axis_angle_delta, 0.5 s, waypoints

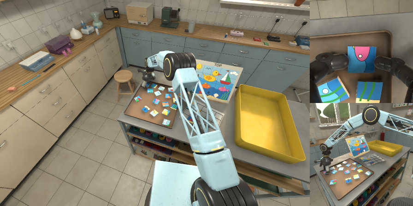R 895 416 15, 16 20 -97, 94 -33 8, 41, tips 0 -33 158, 30 118 163, 0 31 161, -30 120 161. Base. Camera 15 214 845, 62 8 -78, 14 -99 0

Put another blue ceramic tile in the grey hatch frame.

position: -0.9 -1.1 3.0; rotation: 0.00 -0.01 1.00 4.0; gripper: 2.6; thumb: 0.0 0.3 -0.1; index: 0.0 0.2 -0.2; middle: 0.0 -0.3 -0.1; ring: 0.0 -0.5 0.3
base: 0.0 0.0 0.0
